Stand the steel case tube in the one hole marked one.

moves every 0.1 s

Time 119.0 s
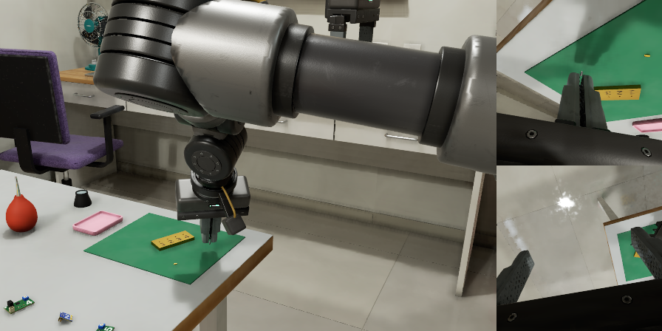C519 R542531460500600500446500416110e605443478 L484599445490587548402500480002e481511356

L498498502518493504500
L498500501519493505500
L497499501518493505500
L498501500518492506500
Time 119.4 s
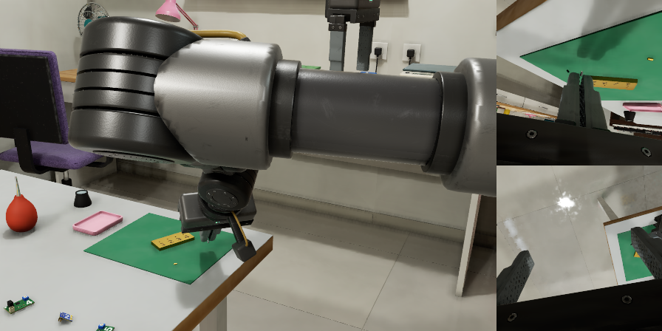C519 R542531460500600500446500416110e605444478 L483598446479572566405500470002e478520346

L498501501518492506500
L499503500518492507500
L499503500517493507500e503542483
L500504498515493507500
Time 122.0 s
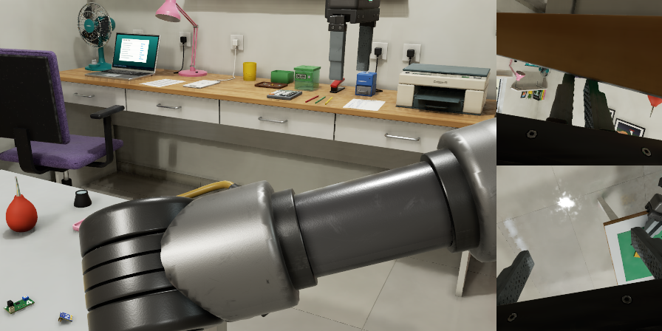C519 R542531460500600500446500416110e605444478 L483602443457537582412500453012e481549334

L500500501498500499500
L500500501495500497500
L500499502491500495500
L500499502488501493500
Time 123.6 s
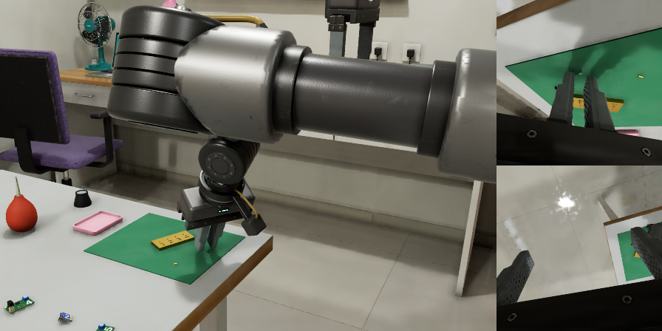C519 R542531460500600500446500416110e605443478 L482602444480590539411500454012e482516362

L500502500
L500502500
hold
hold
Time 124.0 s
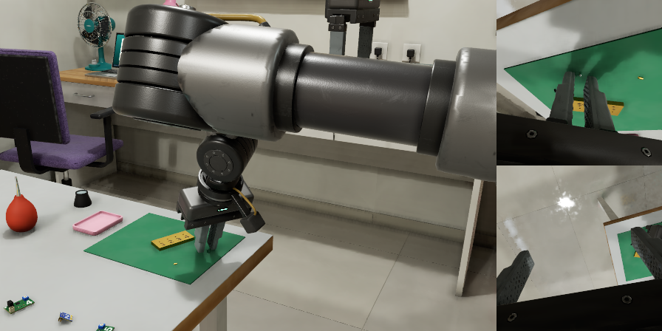C519 R542531460500600500446500416110e605443478 L482603444481591536412500453012e483516364

L500501500
hold
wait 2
L500500501
hold
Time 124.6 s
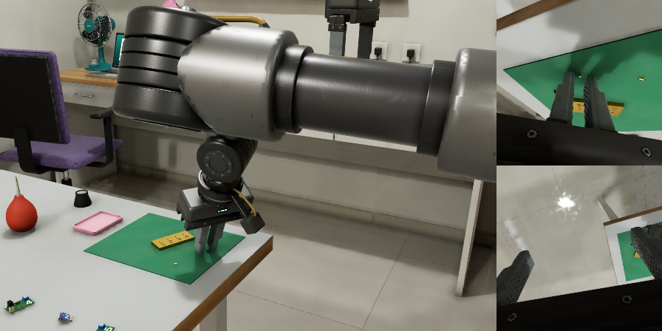C519 R542531460500600500446500416110e605443478 L482603445481591536411500453012e483516364

L500500501500500500497
L500500500500500500497
hold
L500500500500500500497
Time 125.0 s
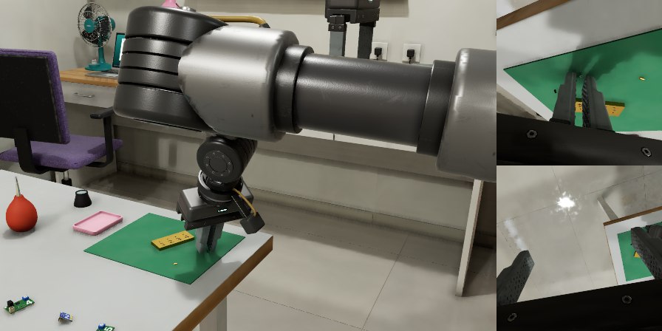C519 R542531460500600500446500416110e605443478 L482603445481591536411500453009e483516364

hold
L501499500500500500497
hold
hold
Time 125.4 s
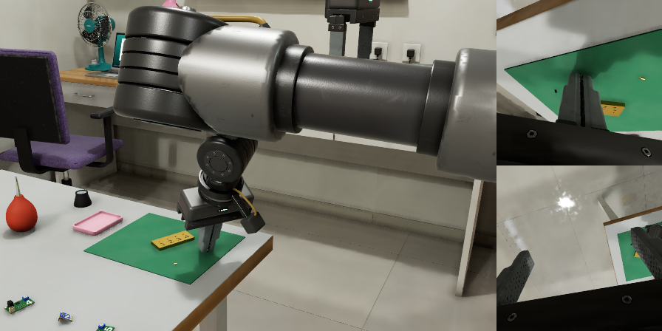C519 R542531460500600500446500416110e605443478 L482603445481591536411500453001e483516364

L500500500500500500505
hold
L500501500
hold
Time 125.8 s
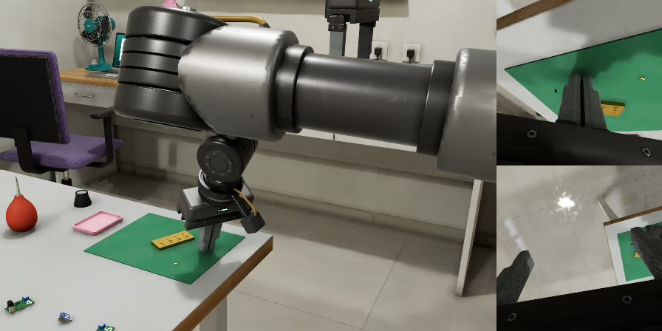C519 R542531460500600500446500416110e605443478 L482603445481591536411500453002e483516364

hold
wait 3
L500499500
L499496500
L495491501499500500500
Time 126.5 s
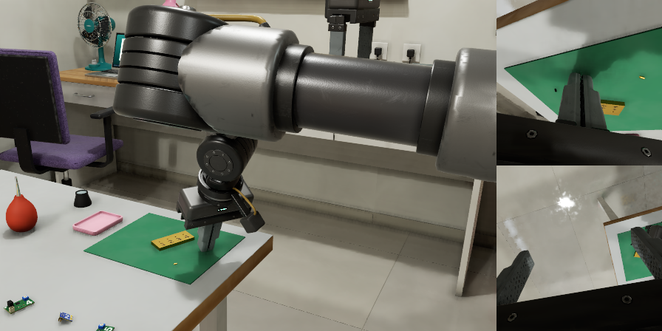C519 R542531460500600500446500416110e605443478 L482602445481591536411500453002e483516364

L489487503498500499500
L478488507495500497500e506488513
L469492511493500496500
L464497513491500496500
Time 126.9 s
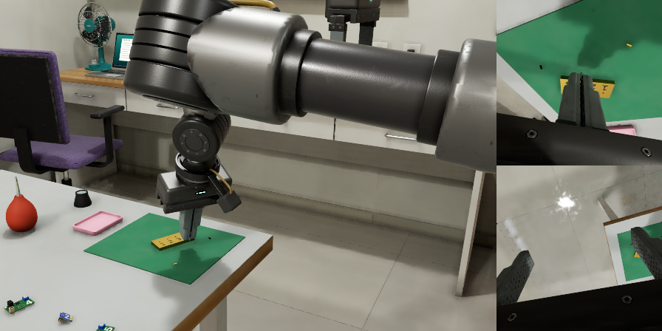C519 R542531460500600500446500416110e605443478 L473599448485594530411501454002e485512368

L464501512491500496500
L471504510494500497500
L478505506496499499500
L487505503
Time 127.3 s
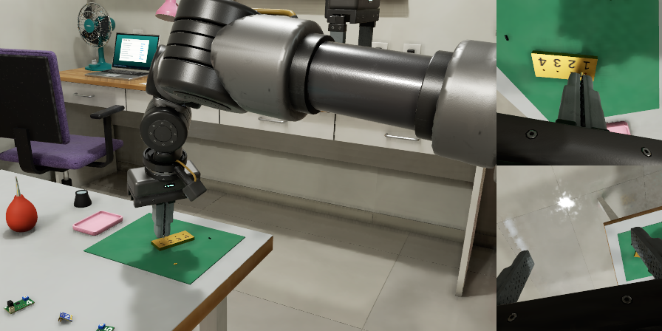C519 R542531460500600500446500416110e605443478 L462600451489597521412500453002e491515380

L494504502
L498503501500500500500
hold
hold
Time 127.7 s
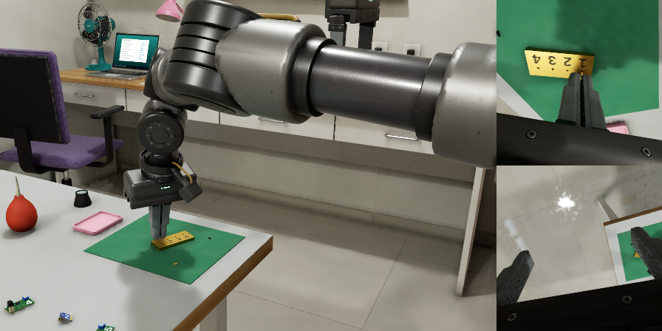C519 R542531460500600500446500416110e605443478 L461601452489597521412500453002e492516382

hold
L500501499
L500502499
L500503500
L500503500
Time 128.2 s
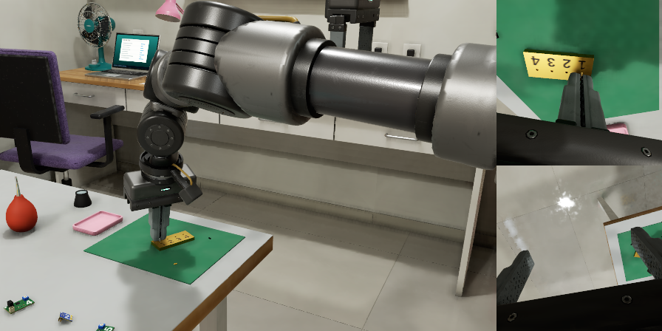C519 R542531460500600500446500416110e605443478 L461602452489597521412500453002e492516382

hold
L499501500
hold
L500500501
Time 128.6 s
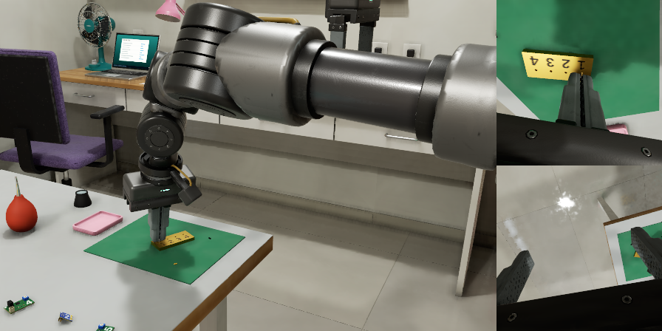C519 R542531460500600500446500416110e605443478 L461602452489597521412500453002e492517382

hold
L500500501
hold
L500500501
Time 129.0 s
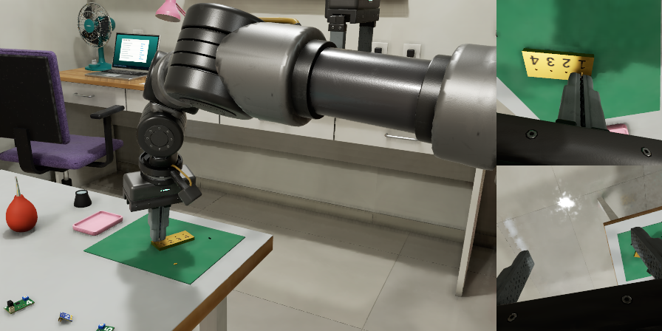C519 R542531460500600500446500416110e605443478 L460602452489597521412500453002e492517383

hold
hold
L500500500
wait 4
L500500500502500501509
L500500500504500502500
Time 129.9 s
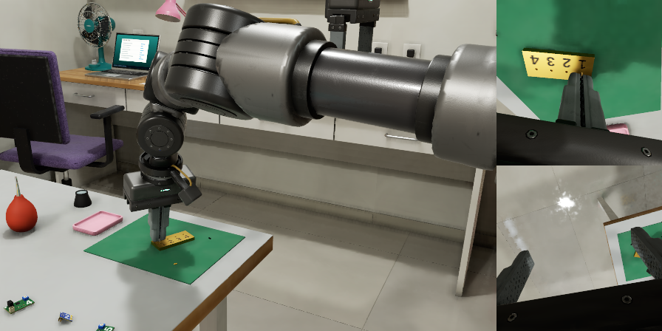C519 R542531460500600500446500416110e605443478 L460602452488597522412500453002e492517382

L500500499505500503500
L501500499505500502500
L501499499505500502500
L501499499504500502512
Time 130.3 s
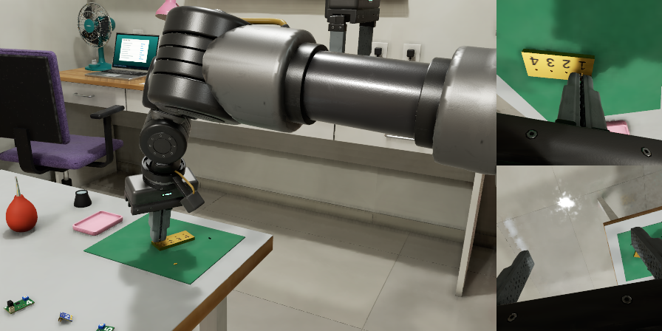C519 R542531460500600500446500416110e605443478 L461602452485595528412500453002e488517376

L500499500
hold
hold
hold
hold
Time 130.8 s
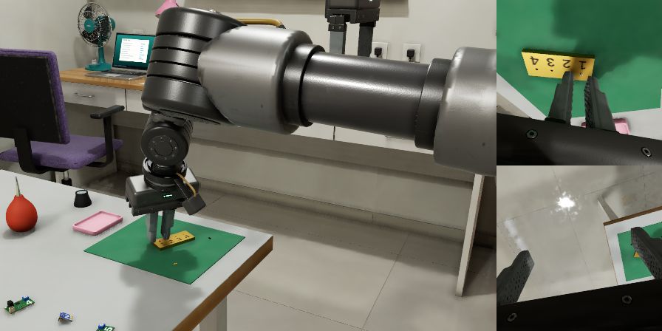C519 R542531460500600500446500416110e605443478 L461602452484594530412500453014e487517375

L501491498
L502481496499500499500e501482499
L505465490494500497500e505471503
L509457484488500494500e511466510
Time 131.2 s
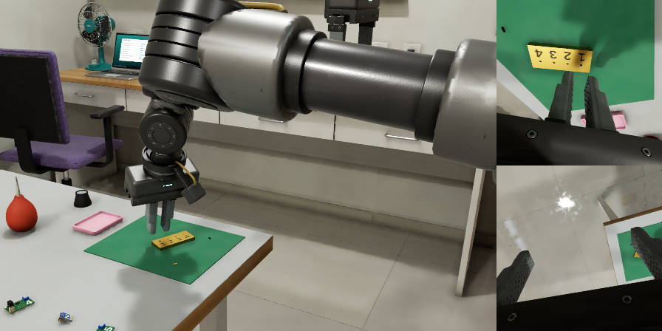C519 R542531460500600500446500416110e605444478 L461596450485595527412500453014e488511374

L510462482487500493500e513471515
L509474485488500493500
L505488491492500496500
L502495497
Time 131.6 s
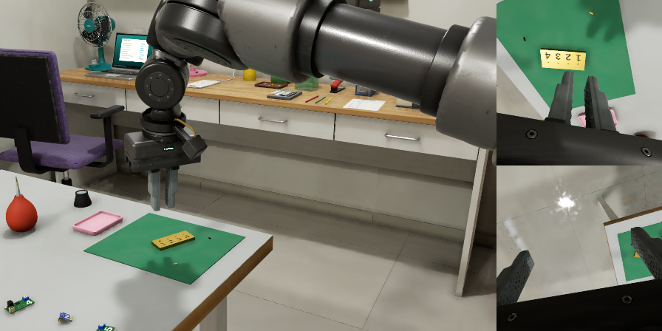C519 R542531460500600500446500416110e605443478 L465584445493599514412500453014e492502379

hold
hold
hold
hold
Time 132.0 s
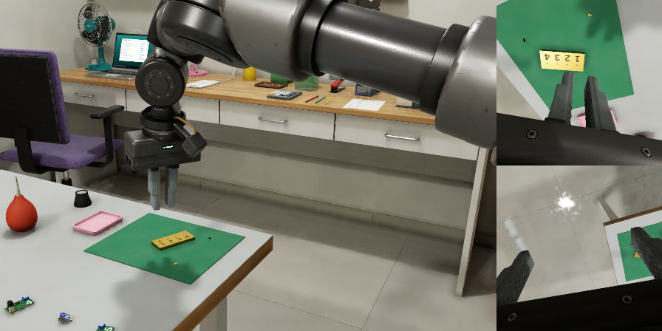C519 R542531460500600500446500416110e605443478 L465584444493599512412500453014e493502380

hold
hold
hold
hold
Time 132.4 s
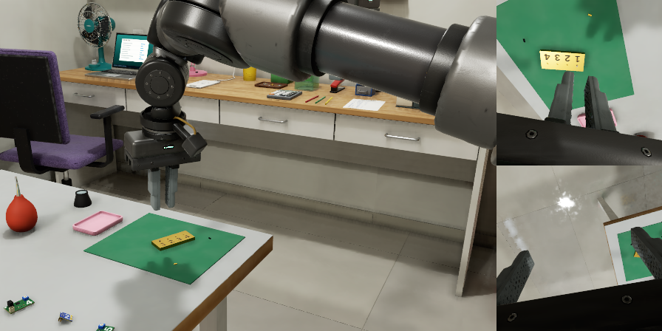C519 R542531460500600500446500416110e605443478 L465584444493599512412500453014e493502380

done
